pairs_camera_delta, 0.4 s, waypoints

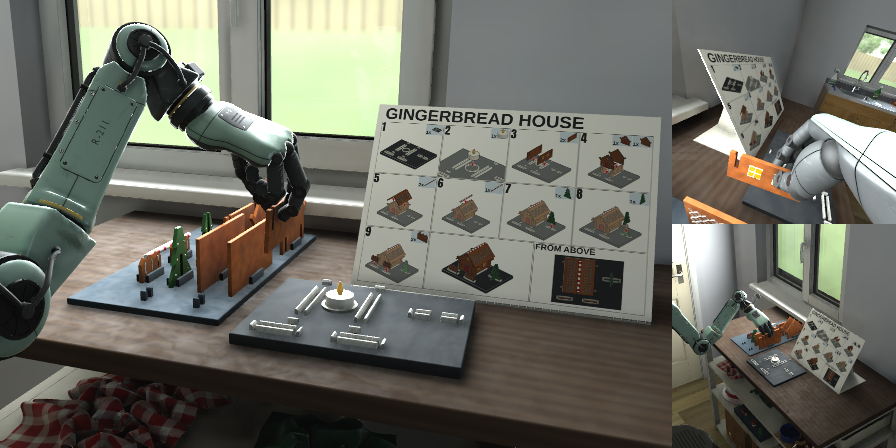R -79 -26 892, 19 83 53, 94 -1 -33, 1, tips 19 46 148, 30 66 150, 7 67 149, -13 52 67. Base. Camera 351, 2 -96 -26

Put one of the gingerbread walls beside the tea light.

position x=+35 y=+55 z=-44 rotation rx=-0.1 ry=+0.3 rz=-0.1 grip=-1 thumb thumb_x=+2 thumb_y=+18 thumb_z=-6 index index_x=-2 index_y=-8 index_z=-3 middle middle_x=+0 middle_y=-7 middle_z=-3 ring ring_x=+0 ring_y=+0 ring_z=+0 | base forward=+0 left=+0 turn_left=+0.0
